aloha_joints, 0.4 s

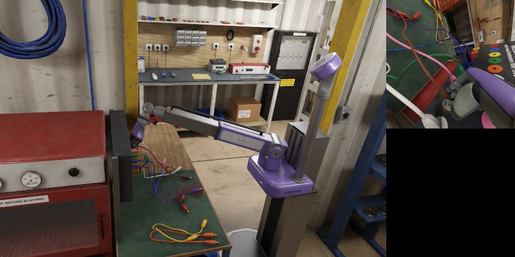R joints 19 102 295 34 -83 -119, 866 -184 295, 54 -20 -82, 6 98 -20, 11, tips 16 33 121, 22 62 123, 6 58 122, -8 28 64, -17 31 56. Torso joints 703. Base. Camera 988 1286 1157, -28 -85 -45, -96 28 8
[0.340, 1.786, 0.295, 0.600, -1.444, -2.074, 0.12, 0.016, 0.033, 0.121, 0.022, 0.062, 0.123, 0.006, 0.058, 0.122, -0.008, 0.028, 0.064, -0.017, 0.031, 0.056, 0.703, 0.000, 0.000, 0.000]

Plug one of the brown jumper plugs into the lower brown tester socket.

[0.339, 1.785, 0.292, 0.600, -1.441, -2.073, 0.13, 0.017, 0.033, 0.122, 0.023, 0.062, 0.123, 0.007, 0.059, 0.122, -0.009, 0.029, 0.063, -0.016, 0.031, 0.057, 0.703, 0.000, 0.000, 0.000]
